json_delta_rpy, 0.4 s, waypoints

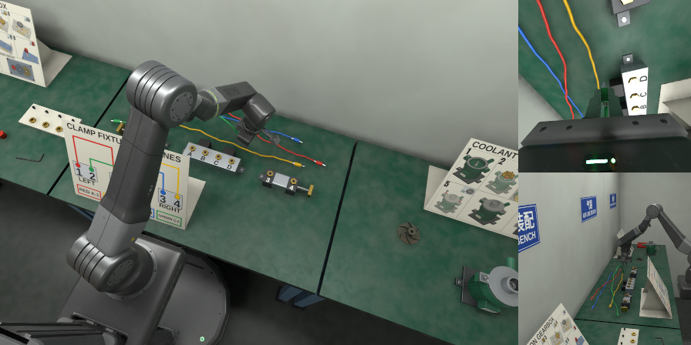R 590 -166 106, 5 24 -97, -98 17 -1, 12. Base. Camera 36 -381 1088, 42 12 -90, 33 -94 3

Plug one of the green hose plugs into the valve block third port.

{"arm": {"position": {"x": -48.8, "y": 64.5, "z": 1.6}, "rotation": {"roll": 20.2, "pitch": -2.9, "yaw": -0.5}, "grip": 0.00}}
